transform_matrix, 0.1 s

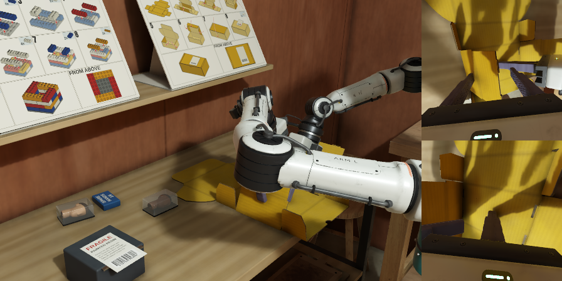R 494 14 17, 0 50 -86, 0 -86 -50, 0. L 493 84 86, 1 -37 -93, 1 -93 37, 100. Base. Camera -82 975 618, 62 -69 -37, -74 -67 1
right matrix: 1.000 0.003 0.003 0.494 0.001 -0.863 0.505 0.014 0.004 -0.505 -0.863 0.017; gripper: 0.000
left matrix: 1.000 0.014 0.007 0.493 0.015 -0.930 -0.367 0.084 0.001 0.367 -0.930 0.086; gripper: 0.100
base: 0.000 0.000 0.000

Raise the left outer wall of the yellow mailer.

right matrix: 1.000 0.001 -0.002 0.493 0.002 -0.866 0.501 0.016 -0.001 -0.501 -0.866 0.008
left matrix: 0.999 0.047 -0.004 0.496 0.040 -0.882 -0.469 0.126 -0.026 0.468 -0.883 0.091
